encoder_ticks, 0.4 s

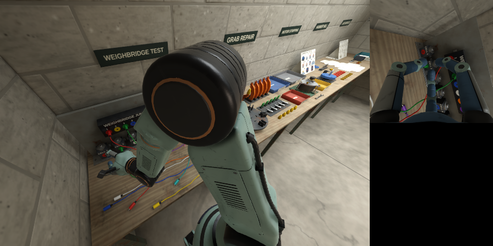R joints -32 18 140 1 -50 57, 454 291 1074, 78 49 -39, 63 -63 46, 21, tips 0 -19 146, 16 9 146, -16 9 146. Torso joints 310. Base. Camera 40 167 1567, 62 -38 -69, -52 -85 0
1683,2254,3642,2062,1482,2697,21,0,-19,146,16,9,146,-16,9,146,310,0,0,2048

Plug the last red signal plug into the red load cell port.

1814,2265,3619,1648,1503,2841,21,0,-18,146,16,9,146,-16,10,146,310,0,0,2048
